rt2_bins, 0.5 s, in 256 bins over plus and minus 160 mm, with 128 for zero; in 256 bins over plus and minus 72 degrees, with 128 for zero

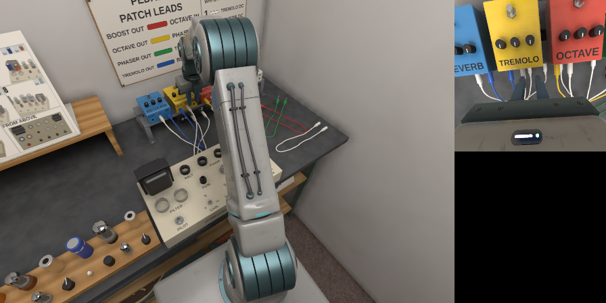R 673 -128 135, 21 1 -98, 3 -100 -1, 21. Base. Head -30 50. Camera -9 112 665, 56 -32 -76, -50 -87 0

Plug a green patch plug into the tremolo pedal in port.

0 110 31 136 128 124 104 207 128 128 128 128 128
